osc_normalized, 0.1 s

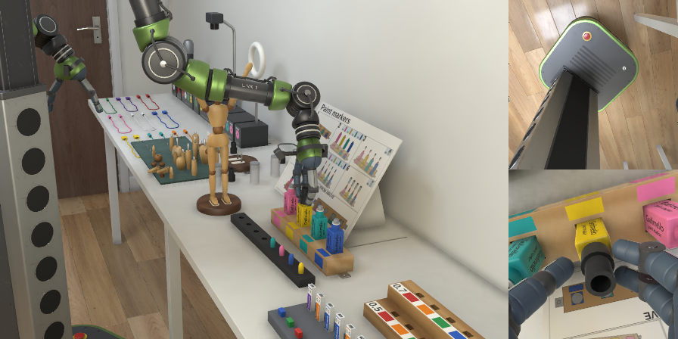R 310 -597 119, 4 5 -100, 67 74 6, 29, tips 0 -24 145, 12 23 146, -12 23 146. L 236 159 244, 0 0 -100, 57 -82 0, 126, tips 0 75 145, 12 -74 147, -12 -74 147. Base. Camera -928 -1288 697, 78 53 -34, 57 -82 1

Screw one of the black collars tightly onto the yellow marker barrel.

[0.000, 0.000, 0.000, 0.000, 0.000, 0.000, 0.64, 0.000, 0.029, 0.000, 0.000, -0.022, 0.000, 0.000, -0.020, 0.001, 0.000, 0.000, 0.000, 0.000, 0.000, 0.000, -1.00, 0.000, 0.000, 0.000, 0.000, 0.000, 0.000, 0.000, 0.000, 0.000, 0.000, 0.000, 0.000]
